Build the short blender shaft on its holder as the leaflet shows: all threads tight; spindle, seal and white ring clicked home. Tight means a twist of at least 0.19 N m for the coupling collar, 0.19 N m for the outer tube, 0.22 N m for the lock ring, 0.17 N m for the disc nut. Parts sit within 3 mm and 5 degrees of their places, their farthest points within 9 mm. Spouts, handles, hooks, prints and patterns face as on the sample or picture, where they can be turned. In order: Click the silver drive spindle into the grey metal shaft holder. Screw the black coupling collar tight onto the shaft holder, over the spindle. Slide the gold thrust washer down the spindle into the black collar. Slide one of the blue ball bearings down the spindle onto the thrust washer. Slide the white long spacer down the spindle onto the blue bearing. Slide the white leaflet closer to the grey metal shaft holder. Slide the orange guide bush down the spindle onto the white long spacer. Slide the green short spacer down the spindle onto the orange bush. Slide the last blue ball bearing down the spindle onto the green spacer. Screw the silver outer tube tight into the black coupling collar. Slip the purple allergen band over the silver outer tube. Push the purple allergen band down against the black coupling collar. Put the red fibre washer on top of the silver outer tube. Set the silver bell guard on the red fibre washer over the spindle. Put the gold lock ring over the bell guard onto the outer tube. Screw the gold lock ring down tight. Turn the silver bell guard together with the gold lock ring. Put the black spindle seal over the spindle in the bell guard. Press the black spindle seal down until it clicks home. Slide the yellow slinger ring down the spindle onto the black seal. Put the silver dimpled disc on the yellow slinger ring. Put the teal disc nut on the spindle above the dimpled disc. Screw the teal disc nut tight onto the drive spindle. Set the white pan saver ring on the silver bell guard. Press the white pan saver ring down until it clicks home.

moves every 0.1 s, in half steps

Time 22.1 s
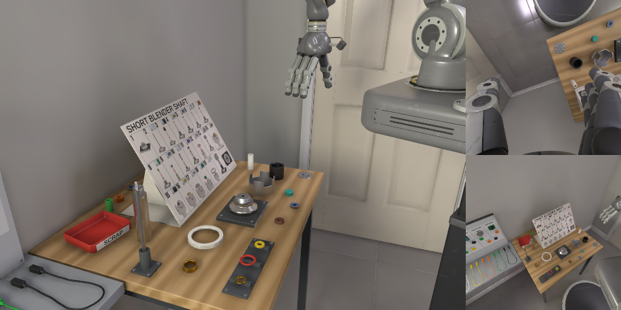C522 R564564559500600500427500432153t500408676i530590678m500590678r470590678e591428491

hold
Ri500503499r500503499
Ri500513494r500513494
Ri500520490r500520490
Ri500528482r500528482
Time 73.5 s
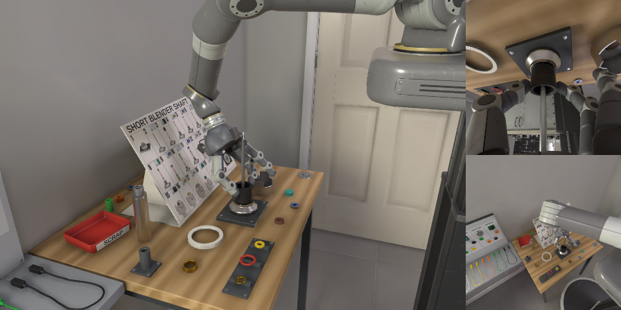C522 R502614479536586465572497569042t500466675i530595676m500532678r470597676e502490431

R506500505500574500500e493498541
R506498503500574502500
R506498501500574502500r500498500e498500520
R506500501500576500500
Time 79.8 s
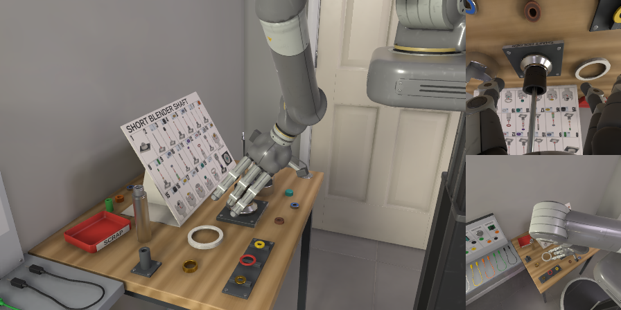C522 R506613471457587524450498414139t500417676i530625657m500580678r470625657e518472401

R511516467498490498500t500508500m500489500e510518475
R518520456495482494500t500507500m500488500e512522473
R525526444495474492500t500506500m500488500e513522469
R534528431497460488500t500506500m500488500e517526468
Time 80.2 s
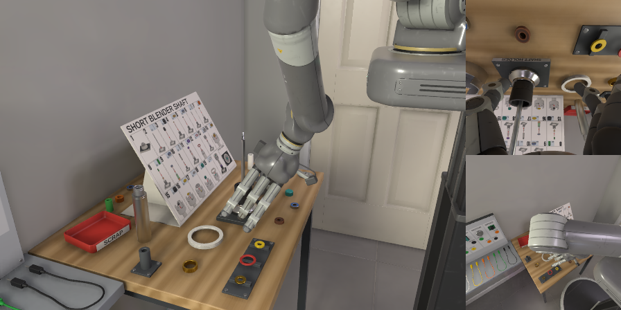C522 R510617461457589516462498408118t500426676i530625657m500567678r470625657e520476395

R537524422497448484500t500507500m500488500e519516468
R533516421496440480500t500508500m500488500e520500474
R519510422498434478500t500508500m500488500e520482480
R501502420500432478500t500509500m500488497e521460490
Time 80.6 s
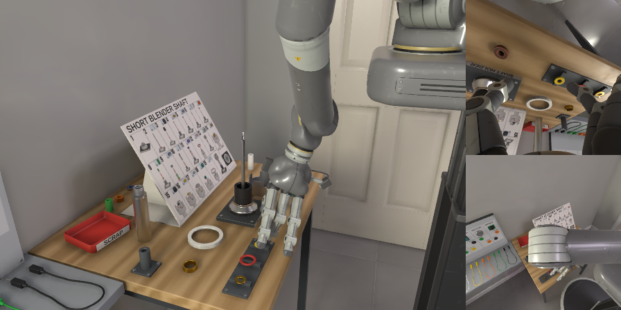C522 R518622443467595498505499400096t500434676i530625657m500553678r470625657e526477388

R487496419504432478500t500509499m500488491e524444496
R471492416506434479500t500510499m500488486e522434504
R459492415508434481500t500510499m500488485e515434515
R453494418511438483500t500510500m500489490e506442524
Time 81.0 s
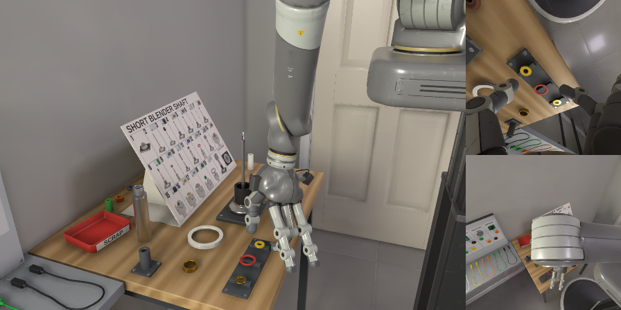C522 R513621424486599490554499416069t500444676i530625657m500536665r470625657e531464388

R449496422513444485500t500511495m500490496e488450543
R452502436511454489500t500512490m500498499
R458508451507464493500t500512486m500496500e482494526
R466514459507468493500t500513486e503518486
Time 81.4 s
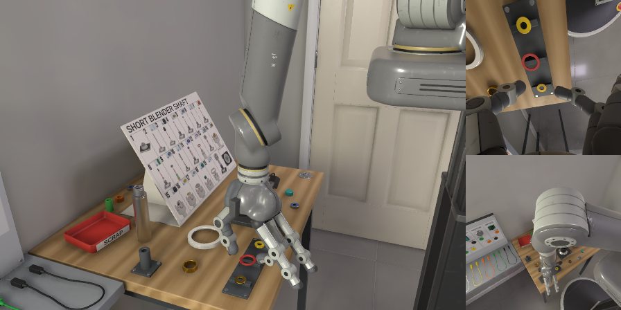C522 R503621410497600496581500441047t500458667i530625657m500529660r470625657e528458395

R479518470508474495500t500510491e515530463
R490520483506480497500t500508496e517530462
R497516494504488498500t500504500m500498499e510522477
Rt500502502i500498502m500486494r500496503e503510492
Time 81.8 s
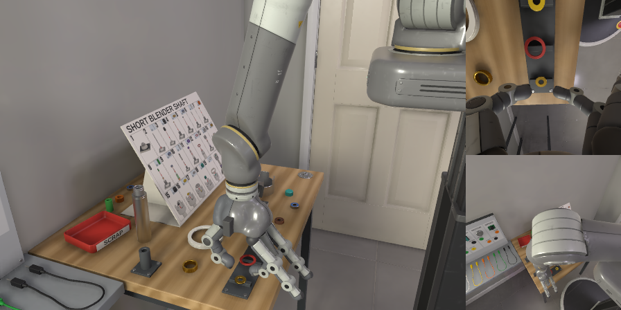C522 R500625405500600501589500455034t500469658i530625657m500526660r470625657e531464388

Rt500498500i500500499m500501500r500501500
Rt500502499m500503501r500501499
Rt500502499
R498504500i500505496
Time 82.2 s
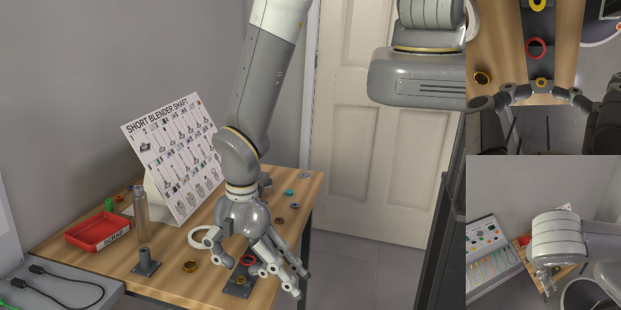C522 R500625405500600501589500455032t500470658i530620661m500525660r470624657e531464387

R498510500498502502500i500505496
R498518500
R500524502
R500522502
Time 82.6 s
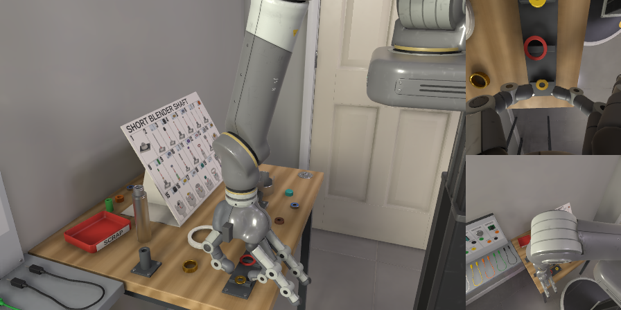C522 R500629406500600500589500454032t500471658i530625657m500526660r470625657e528467389

R500514500
R500506498
R500502500
hold
Rt500505500m500495500
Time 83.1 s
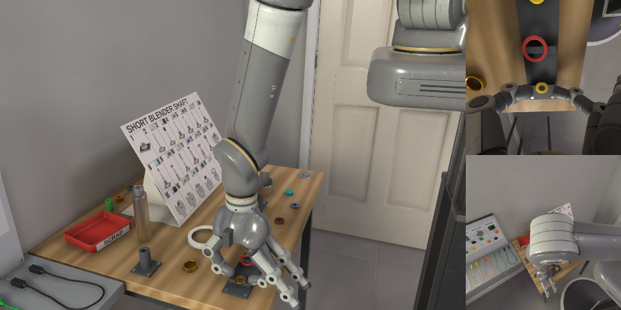C522 R500631405499600500589500454032t500471658i530625657m500526660r470625657e527469389

hold
hold
Rt500503500m500495500
Rt500503500m500495500
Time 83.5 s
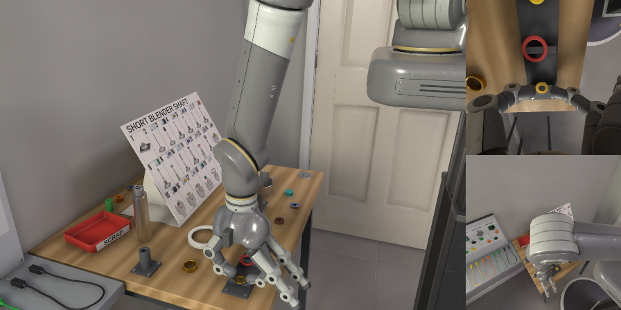C522 R500631405499600500589500454023t500475658i530625657m500521660r470625657e527469389

Rt500503500
Rt500504500m500495500
Rt500504500m500495500
Rt500500499i500499501m500498499r500499501
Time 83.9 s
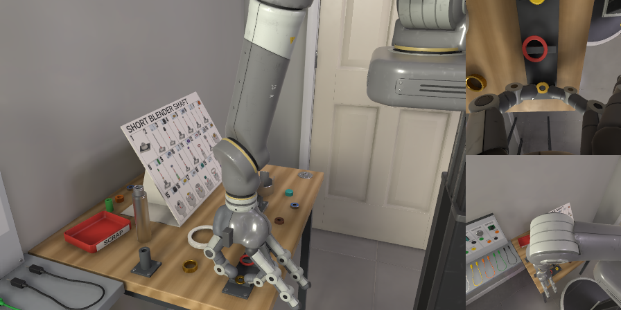C522 R500631405499600500589500454016t500478659i530625657m500517661r470625657e527469389

Rt500502498i500496503m500495497r500495505
Ri500493506r500493506
Rt500504498i500493506m500494497r500493506
Ri500492506r500492506
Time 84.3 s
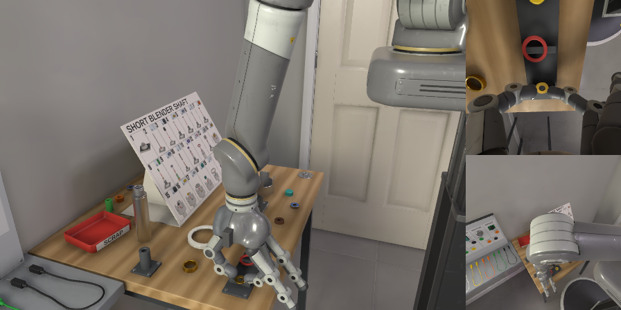C522 R500631405499600500589500454016t500477658i530619662m500517660r470618663e527469389

Ri500492506r500492506
Ri500492506r500492506
R500496500i500492505r500492505
R500484502
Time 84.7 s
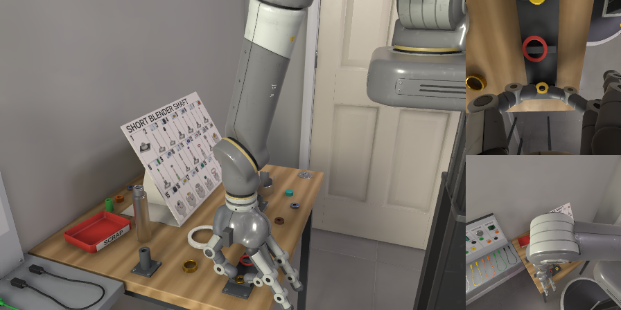C522 R500631405500600500589500454016t500477658i530608670m500517660r470608670e528468389

R501466512
R501450536500498500500i500495503r500495503
R501440562500496500500i500494503r500494503
R501436580500494500500
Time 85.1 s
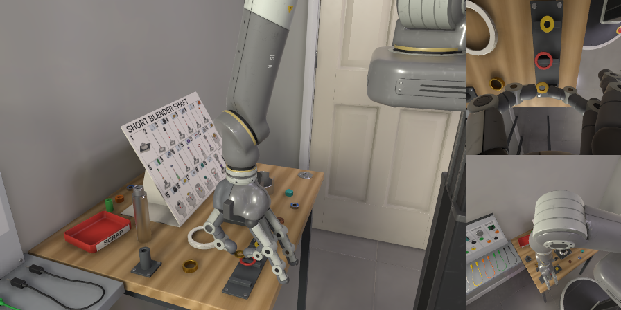C522 R500619415499600500590501456016t500477658i530602673m500517660r470602673e528459394

R503436586500492500500
R505436586500490500500
R503436586500490500500
R505434584500490498500
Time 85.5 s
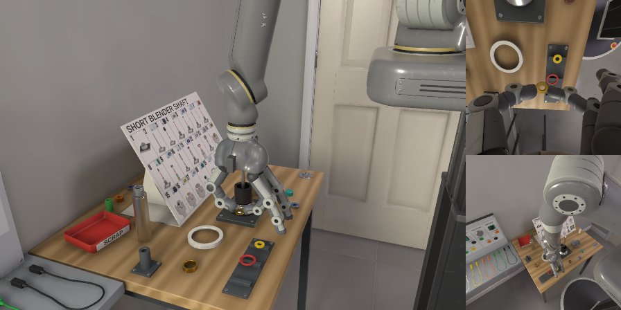C522 R500604434499600499593501463016t500477658i530600674m500517660r470600674e527445408

R505432584500490498500
R505432580500488500500
R505430580500488500500
R507430582502488500500
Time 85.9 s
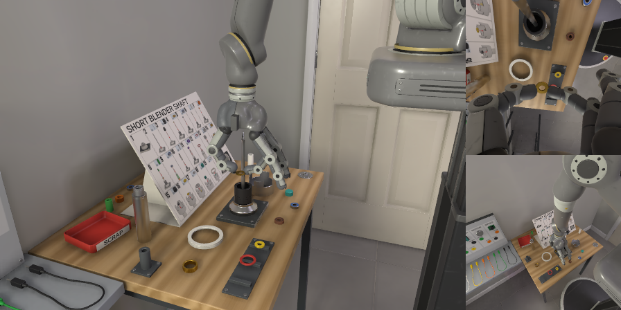C522 R501589452498600499596501472016t500477658i530600674m500517660r470600674e531433419

R507432582502486500500
R509434582500486500500
R509440580500488500500
R508454574502490498500
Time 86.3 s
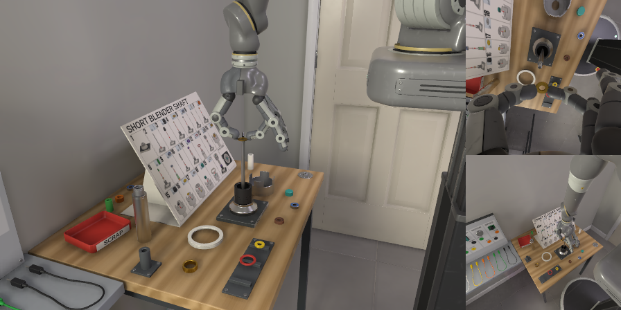C522 R503575470498600499598502482016t500477658i530600673m500517660r470600674e538423429

R507472560502490498500
R504490542500492500500
R500500528500494500500
hold
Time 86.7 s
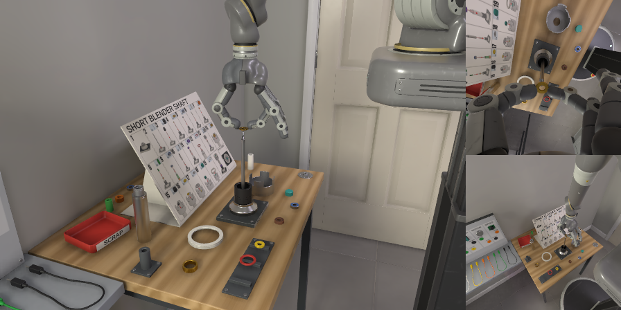C522 R504573479499600499599501488016t500477658i530600674m500517660r470600674e538421435

R500500502
R502500498502500500500
hold
R500500500
R498502500
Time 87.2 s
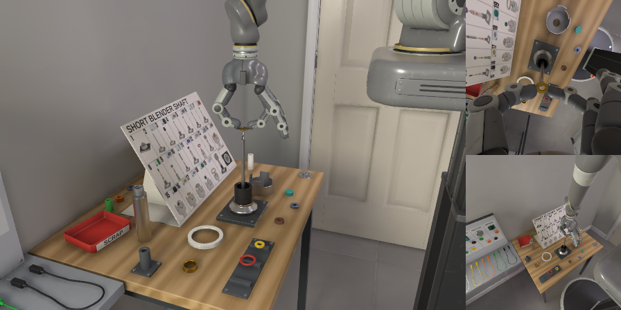C522 R504573479499600499599501488016t500477658i530600674m500517660r470600674e538422435

R496510498
R496518498
R498526500
R500528500
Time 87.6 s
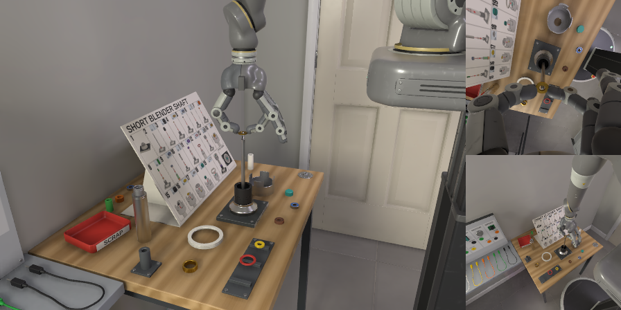C522 R503576478499600499599501488016t500477658i530600674m500517660r470600674e535424435

R500522502
R500520500
R500526500496500502500
R500534502486500503500e472520545
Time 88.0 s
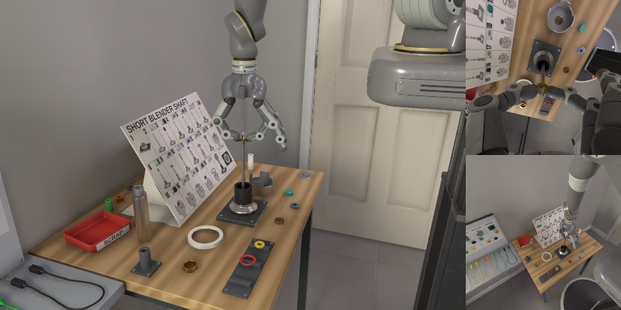C522 R504582478499600498599501488016t500478658i530600674m500516660r470600674e531427438

R501542506470500505500e460534570
R501544506458500506500e454548592
R501544506454500506500e458556612
R501544506455500508500e465562624
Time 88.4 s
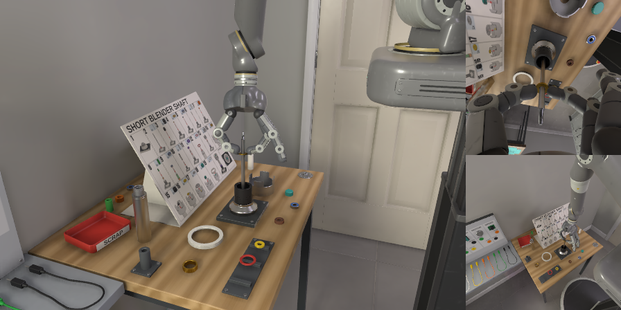C522 R504591478496596472599501487016t500478658i530600674m500517660r470600674e522437457

R501546508453500508500
R501548508459500508500
R500554504476500504500
R500558500490500501500
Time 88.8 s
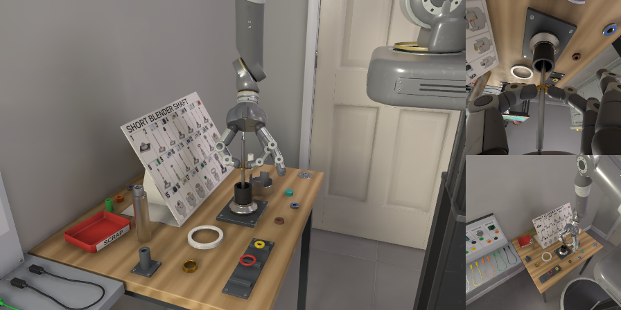C522 R504602479492584447599501487016t500478658i530600674m500517660r470600674e516453479

R500550498
R500538498
R500524500
R500514500
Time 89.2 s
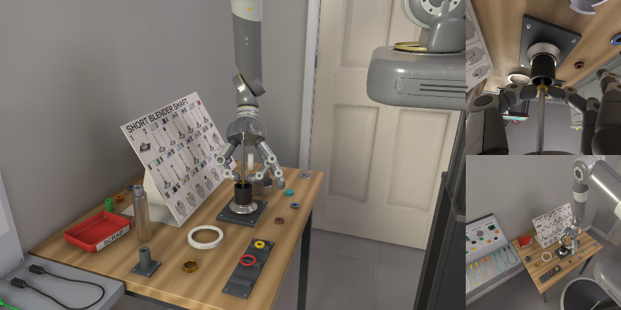C522 R504611479492583445599501487016t500478658i530600674m500517660r470600674e513461482

hold
hold
Rt500503499
Rt500501499m500498499
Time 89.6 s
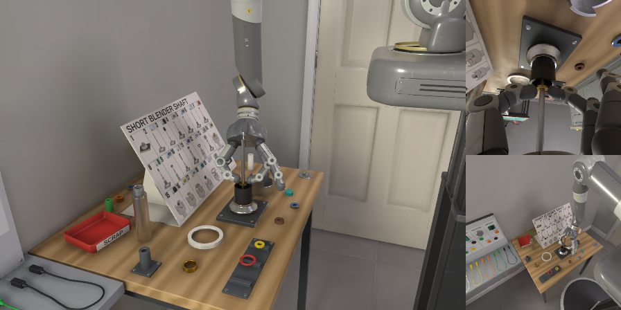C522 R504612479492584446599501487016t500478658i530600673m500517660r470600674e513461482

Rt500499500m500501500
Rt500498500m500502500
Rt500496500m500504500
Rt500494500i500504498m500507500r500504498
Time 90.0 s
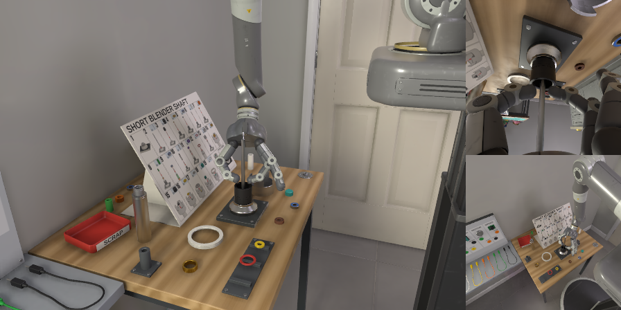C522 R504612479492584446599501487020t500476658i530600673m500519660r470600673e513461482

Ri500514492m500508500r500514492
Ri500516490r500518488
Ri500516489r500516489
Ri500512491r500512491
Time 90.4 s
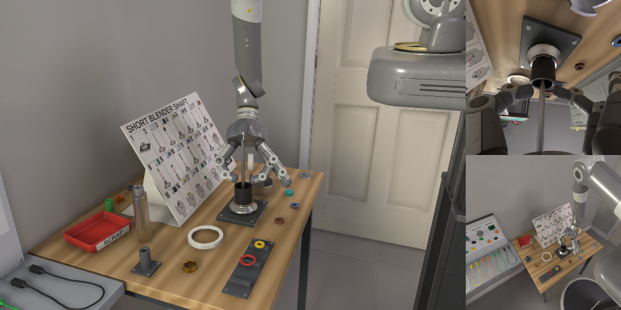C522 R504612479492584446599501487031t500472658i530617663m500526660r470618662e513461482

Ri500508493r500507494
Ri500505496r500504497
Rr500501499
R503494508i500504496r500504496
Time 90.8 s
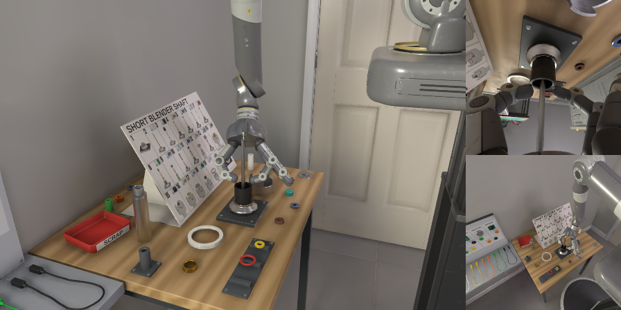C522 R504612479492584446599501487032t500471658i530623659m500526660r470622660e513461482

R503486516t500499500i500502498m500502500
R523488528504500500500
R550498540510498499500i500503497r500503497
R572514538522494498500t500499500r500503497
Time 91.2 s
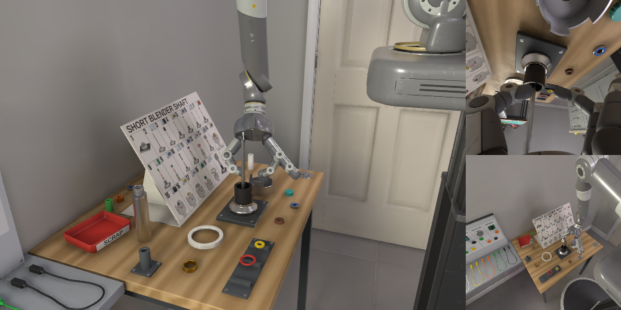C522 R511611486493587451599501489034t500471658i530622659m500528660r470621660e515459484

R583526529536492497500
R573526514540494495500
R554520499536496495500r500503497
R543516492532496495500e495486468
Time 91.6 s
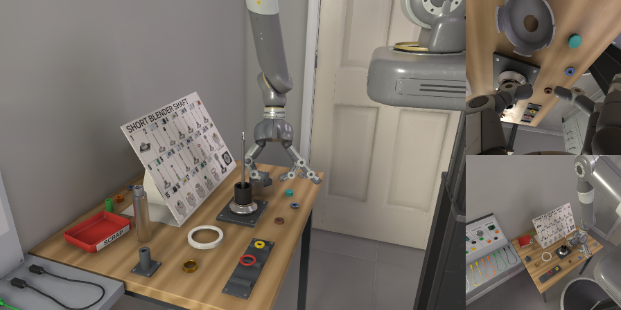C522 R525616489497597475600502493035t500470658i530622659m500528660r470620661e515456480

R541516488530494495500e486498451
R543518486528496496500r500503497e467520417
R549528482526498496500e455550396
R554540479524498498500r500503497
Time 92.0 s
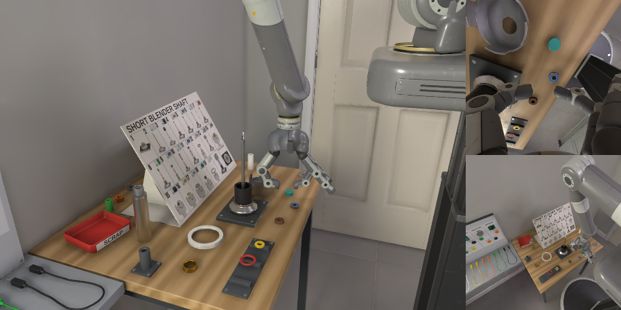C522 R536622486500600494600500496035t500470658i530622659m500528660r470618662e509460465

R543540486518498498500r500503497
R522534496r500503497
R508522499r500503497
hold
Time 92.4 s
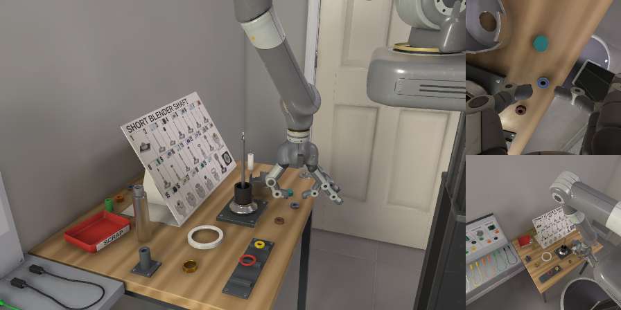C522 R540628486500600500600500497035t500470658i530622659m500528660r470616664e503473453

Rr500505496
hold
hold
R500504500r500505496
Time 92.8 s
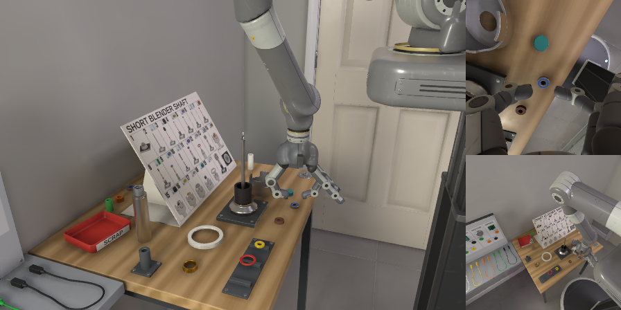C522 R540628485500600500600500497035t500470658i530622659m500528660r470620661e503473452

R502510498r500505496
R504520498500500502500
R502526498
R502522498r500502498
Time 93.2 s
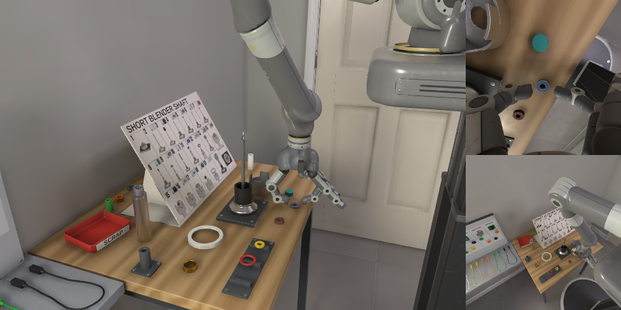C522 R541632485500600500600500497035t500470658i530622659m500528660r470623659e502478452

R502516500
R500508500
hold
Rt500502500i500502498m500498500r500502498
Rt500505500m500495500
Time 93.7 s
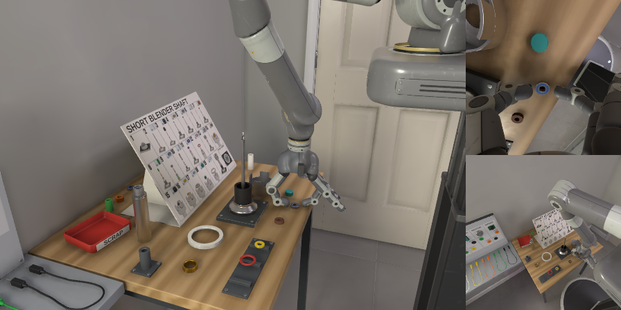C522 R541634485499600500600501497034t500471658i530622660m500527660r470623659e502480451

Rm500495500
Rt500504500i500503497m500495500
Rt500503500m500495500
Rm500495500
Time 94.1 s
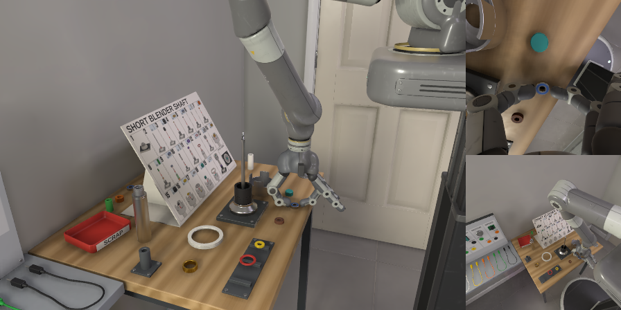C522 R541634485499600500600501497023t500475658i530621660m500521660r470622659e502480451

Rt500503500m500495500
Rt500504500m500495500
Rt500501500m500498500
Rt500500499i500503497m500497498r500502498
Rt500502498i500500499m500495497r500499501
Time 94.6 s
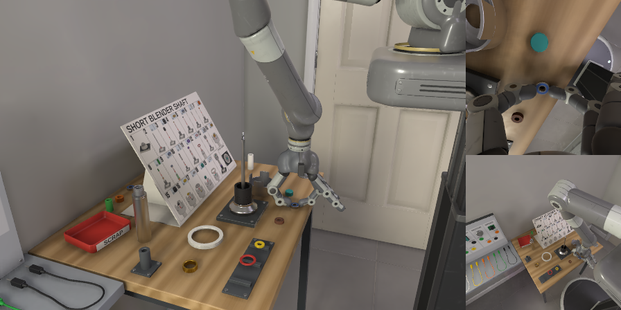C522 R541634485499600500600501497019t500476658i530620661m500518660r470622660e502480451

Ri500498502r500496503
Rt500504498i500497502m500495498r500495504
Ri500497502m500494498r500494504
Rt500505498i500496503m500493497r500492506
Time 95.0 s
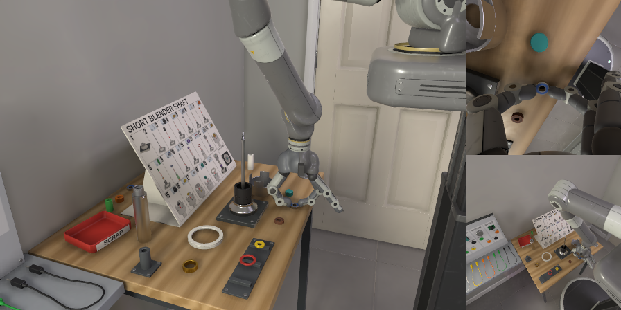C522 R541634485499600500600501497018t500476658i530612668m500518660r470615665e502480451

Ri500497502r500492506
R500492500i500499501r500492505
R498480500i500499500r500492505
R488460501500502500500
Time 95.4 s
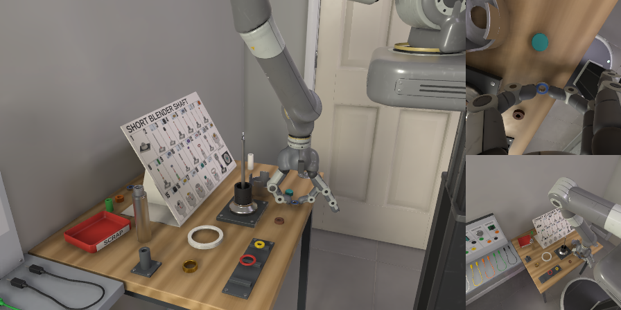C522 R540631485500600500600500497018t500476658i530606671m500518660r470606671e502478451

R472438502i500501499r500493504
R460422505500504500500
R453416510e552374540
R453414512500502498500i500504497r500497501e567374554
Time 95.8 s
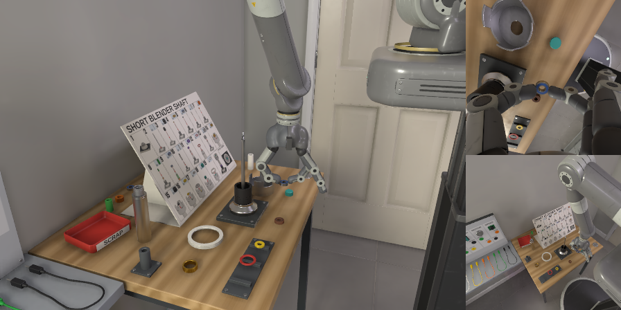C522 R531613486499600500600501494018t500476658i530604673m500518660r470600674e510455456

R453416512498504498500
R459426510r500497501
R467444509500502502500r500496502e559434533
R474456506e529462481
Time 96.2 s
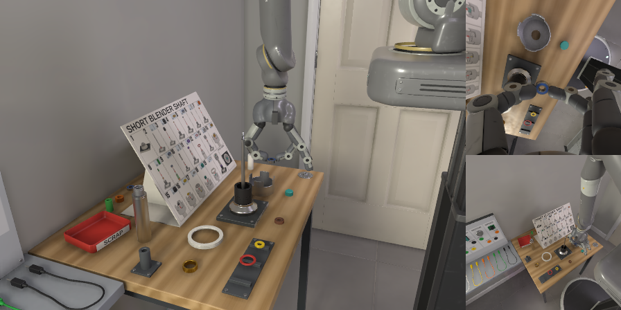C522 R523598488499600500600501492018t500476658i530602674m500518660r470596676e526434467

R478460500e512474451
R472452500500502500500
R466438497
R459428492500502498500
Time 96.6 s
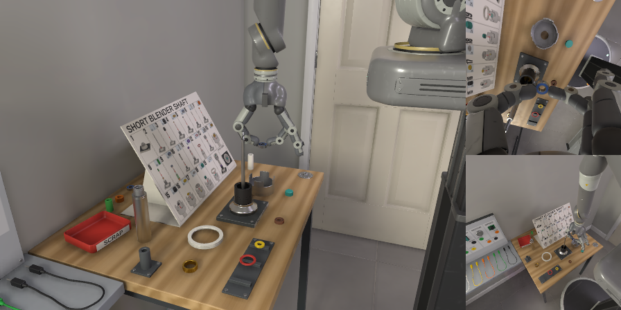C522 R516586488499600500600501491018t500476658i530602674m500518660r470595677e530427453

R456426482500504498500
R454432474500504500500
R459448469
R463464467500502500500
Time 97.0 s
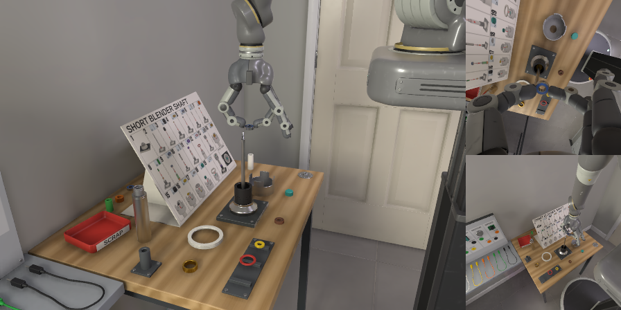C522 R507572482499600500599501489018t500476658i530602674m500518660r470595677e538421438

R473484470
R482500479500502500500
R491504491
hold
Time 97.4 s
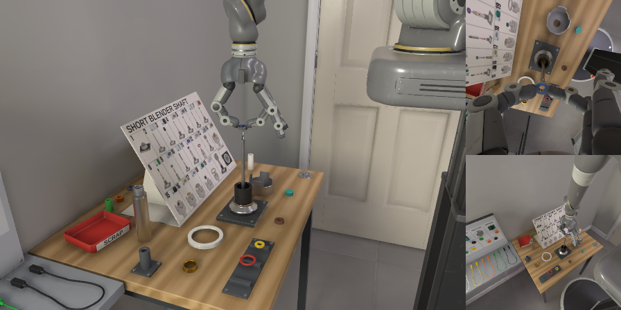C522 R503571478499600500599501488018t500476658i530602674m500518660r470595677e538422433

hold
R502502500
R502508500
R502518500
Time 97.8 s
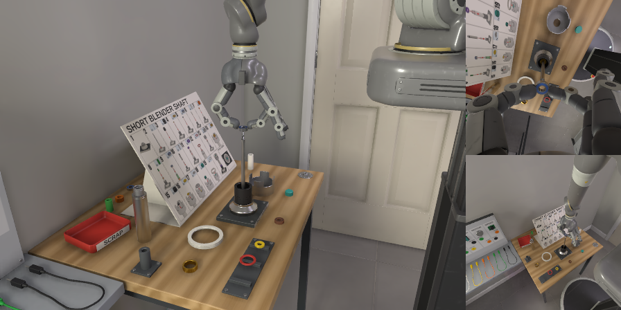C522 R504573478499600500599501487018t500476658i530602674m500518660r470595677e538422433

R500526500500498500500
R500530500
R500524500
R500520500
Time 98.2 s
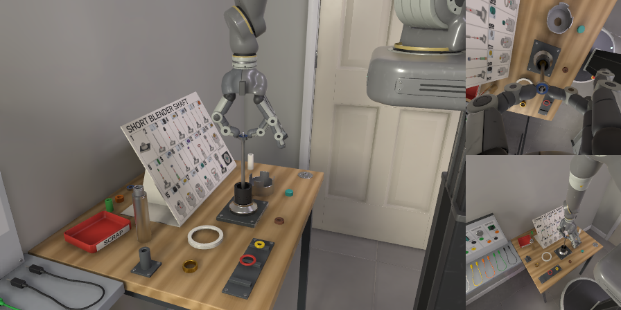C522 R504579478499600500599501488018t500476658i530602674m500518660r470595677e534425435

R500524500498500500500
R502534502494500501500
R502542504478500502500e465528561
R503542506462500505500e455540584
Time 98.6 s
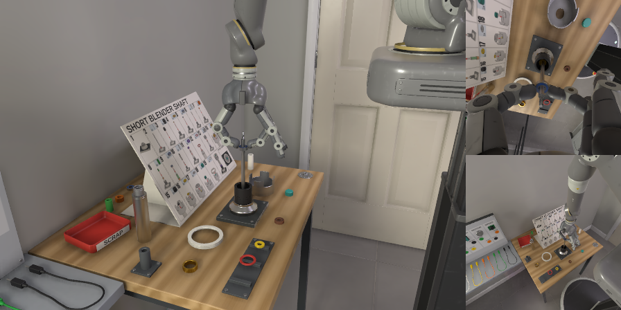C522 R504587478499599489599500488018t500476658i530602674m500517660r470595677e528430442

R503542508456500506500e457548602
R501544506455500508500e462554618
R501544506453500508500t500505497m500495498e469566627
R501546506453502508500e475578629
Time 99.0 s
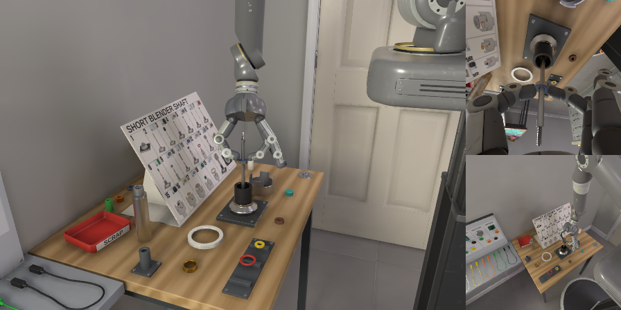C522 R504596479494590456599500488018t500476658i530602674m500517660r470595677e519442465

R501552506464502505500e479580600
R500558504482500504500e481568560
R502556500e485552531
R502546498t500506497m500493497e487540517
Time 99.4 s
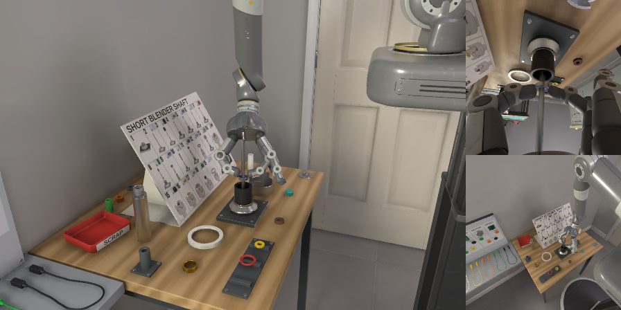C522 R504608479493584446599501488018t500477658i530602674m500517660r470595677e514457480

R500532500e491526509
R500520500e495516506
hold
R502502500
